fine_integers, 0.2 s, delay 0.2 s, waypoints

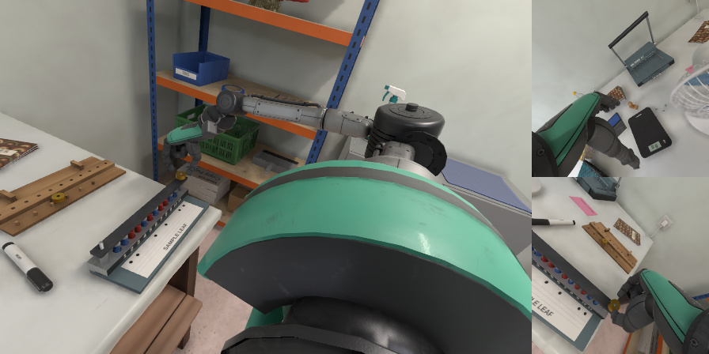R 427 -541 850, 1 0 -100, 98 19 1, 16, tips 13 26 123, 16 68 125, 6 45 63, -10 43 56, -22 42 51. L 516 242 1132, 0 0 -100, -100 0 0, 96, tips 15 12 123, 21 -106 124, 4 -106 125, -13 -107 122, -28 -104 102. Base. Head -72 30. Camera 130 -86 1223, 15 -82 -55, -93 -31 22
42709,-54107,85041,19996,24200,123,1594,1332,2560,12342,1583,6842,12452,639,4467,6297,-1022,4304,5559,-2179,4163,5074,51567,24160,113218,-22197,22197,-33,9600,1511,1202,12308,2106,-10567,12423,400,-10621,12530,-1251,-10690,12154,-2812,-10439,10221,0,0,0,-12554,5243

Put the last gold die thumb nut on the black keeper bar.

47684,-50652,88038,19864,24312,120,1634,1433,2360,12442,1483,6842,12552,640,4326,7341,-1015,4033,6359,-2201,3967,5647,51539,24191,113219,-22227,22215,1,9600,1511,1202,12308,2106,-10567,12423,400,-10621,12530,-1251,-10690,12154,-2812,-10439,10221,1,-3,1,-12543,5240
